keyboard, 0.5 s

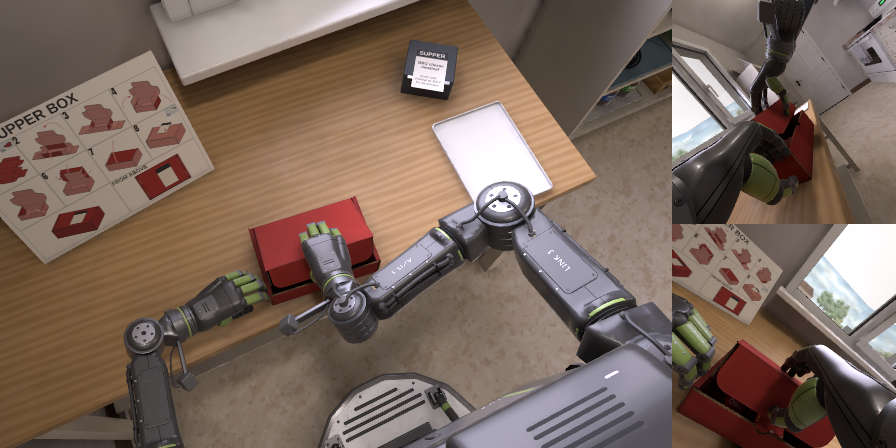R -35 976 330, -10 94 31, -33 -33 89, 55, tips 15 17 124, 21 87 126, 4 85 125, -12 95 122, -27 83 109. L -154 1039 258, 49 81 31, -69 58 -43, 30, tips 15 -24 124, 21 -69 125, 4 -70 125, -12 -71 121, -28 -72 109. Base. Camera 1885, 1 92 38, 100 -1 0

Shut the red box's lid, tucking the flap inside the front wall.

R> a1 f5 w2 i5 e1 j2 x17 index 0 -1 0 L> z3 index 0 -1 1
